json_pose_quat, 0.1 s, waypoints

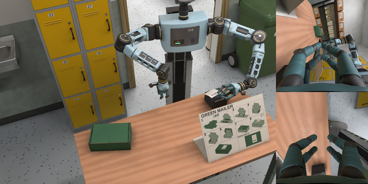R 408 -193 970, -13 -2 -99, -98 -17 13, 25, tips 19 -20 131, 19 22 131, -19 21 131, -19 -21 131. L 458 179 967, 29 -95 -7, -21 -13 97, 0, tips 19 5 131, 19 -8 130, -19 -5 131, -19 8 131. Base. Camera 1801 -342 2223, -76 -1 -65, 6 99 -8
{"right": {"position": [0.408, -0.193, 0.970], "rotation": [0.047, 0.763, -0.643, -0.042], "gripper": 0.025, "thumb": [0.019, -0.020, 0.131], "index": [0.019, 0.022, 0.131], "middle": [-0.019, 0.021, 0.131], "ring": [-0.019, -0.021, 0.131]}, "left": {"position": [0.458, 0.179, 0.967], "rotation": [0.659, 0.730, 0.018, 0.182], "gripper": 0.000, "thumb": [0.019, 0.005, 0.131], "index": [0.019, -0.008, 0.130], "middle": [-0.019, -0.005, 0.131], "ring": [-0.019, 0.008, 0.131]}, "base": [0.000, 0.000, 0.000]}

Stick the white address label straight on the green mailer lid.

{"right": {"position": [0.404, -0.197, 0.971], "rotation": [0.051, 0.764, -0.641, -0.045], "gripper": 0.012, "thumb": [0.019, -0.013, 0.128], "index": [0.019, 0.009, 0.128], "middle": [-0.019, 0.010, 0.128], "ring": [-0.019, -0.009, 0.128]}, "left": {"position": [0.488, 0.093, 0.971], "rotation": [0.661, 0.729, 0.041, 0.173], "gripper": 0.001, "thumb": [0.019, 0.003, 0.130], "index": [0.019, -0.004, 0.130], "middle": [-0.019, 0.000, 0.129], "ring": [-0.019, 0.004, 0.129]}}
